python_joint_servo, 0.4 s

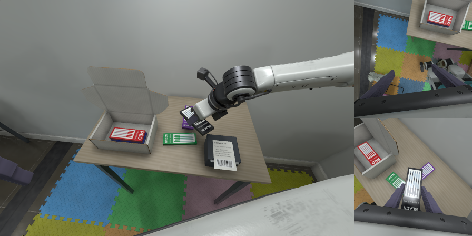R joints 99 55 -109 127 -115 64 59, 459 -178 132, 40 13 -91, 34 -94 1, 56. L joints -1 113 18 132 -62 87 -135, 297 325 267, 0 0 -100, 0 -100 0, 128. Torso joints 363. Base. Head -14 50. Camera 145 -18 548, 62 -16 -77, -24 -97 0
right.servo_j([1.735, 0.954, -1.910, 2.212, -2.009, 1.109, 1.032])
right.gripper.move(0.056)
left.servo_j([-0.024, 1.970, 0.323, 2.299, -1.082, 1.513, -2.358])
left.gripper.move(0.128)
torso.move(0.363)
base.move(0.000, 0.000, 0.000)
head.move(-0.245, 0.874)

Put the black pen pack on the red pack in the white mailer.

right.servo_j([1.723, 0.731, -1.869, 2.141, -1.902, 1.003, 0.825])
right.gripper.move(0.053)
left.servo_j([-0.021, 1.973, 0.326, 2.295, -1.075, 1.518, -2.360])
torso.move(0.361)
head.move(-0.244, 0.874)
